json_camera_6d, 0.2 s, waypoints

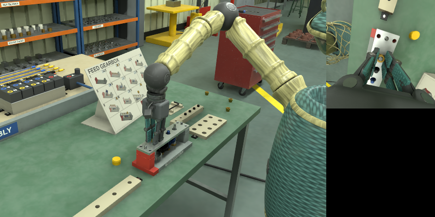R -31 101 1148, -4 90 43, -81 -29 52, 18. Base. Camera 1527, 4 -90 -44
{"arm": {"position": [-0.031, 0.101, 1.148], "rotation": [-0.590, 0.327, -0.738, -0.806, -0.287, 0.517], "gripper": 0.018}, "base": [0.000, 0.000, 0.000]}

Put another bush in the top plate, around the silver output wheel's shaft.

{"arm": {"position": [-0.031, 0.104, 1.149], "rotation": [-0.590, 0.327, -0.739, -0.806, -0.288, 0.517], "gripper": 0.000}, "base": [0.000, 0.000, 0.000]}
